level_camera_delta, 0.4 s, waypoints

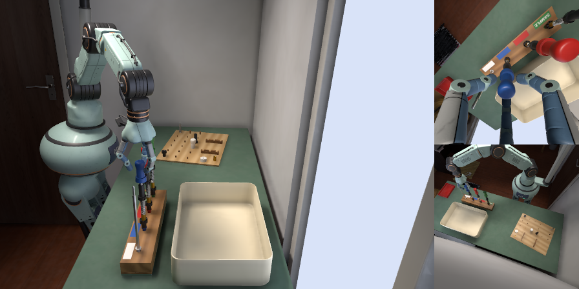R -217 484 906, -3 100 0, 93 3 37, 40, tips 0 -28 146, 25 14 147, -25 14 147. Base. Camera 776, 1 41 91, 100 -3 0

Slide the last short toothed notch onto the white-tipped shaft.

R500433529499498499500t500499500i500500500m500500500
